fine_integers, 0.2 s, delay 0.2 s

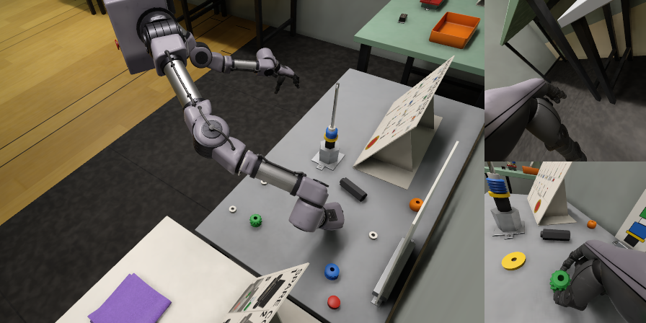R 329 -700 740, 2 43 -90, 99 -15 -5, 20, tips 14 21 125, 22 68 126, 5 44 72, -11 40 64, -27 38 58. L 612 111 610, 0 0 -100, -100 0 0, 96, tips 15 12 123, 26 -105 124, 5 -106 125, -16 -106 122, -40 -102 103. Base. Camera -69 -1239 1705, 19 66 -73, 93 -37 -8
32909,-70014,74047,-21238,-17976,-4271,1997,1434,2105,12456,2239,6846,12565,500,4358,7201,-1134,3997,6362,-2709,3768,5777,61250,11143,61010,-22215,22210,1,9600,1502,1196,12309,2592,-10542,12444,500,-10618,12530,-1612,-10633,12168,-3972,-10201,10319,0,0,0

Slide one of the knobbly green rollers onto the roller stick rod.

33015,-69935,76339,-21154,-18058,-4243,497,1634,3705,12156,2138,5246,12165,500,4362,6748,-1138,3998,5909,-2712,3767,5433,61248,11145,61015,-22215,22210,2,9600,1500,1196,12309,2592,-10541,12444,500,-10617,12530,-1612,-10633,12168,-3972,-10201,10319,-3,-5,2
